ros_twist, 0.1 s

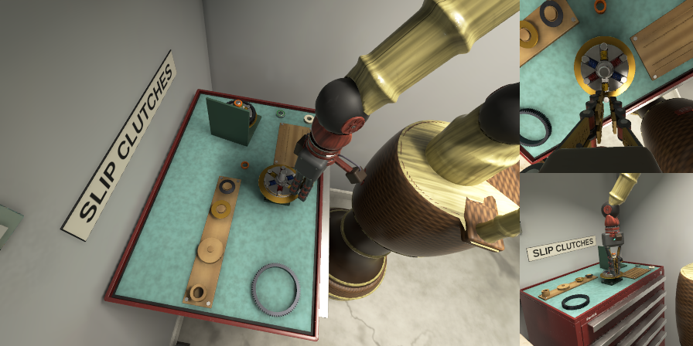R 407 232 77, 0 0 -100, -34 -94 0, 11. Camera 452 542 609, 11 -51 -85, -94 -33 8

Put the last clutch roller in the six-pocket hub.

twist: {linear: {x: 0.017, y: -0.001, z: -0.008}, angular: {x: 0.00, y: 0.00, z: 0.00}}
gripper: {position: 0.007}
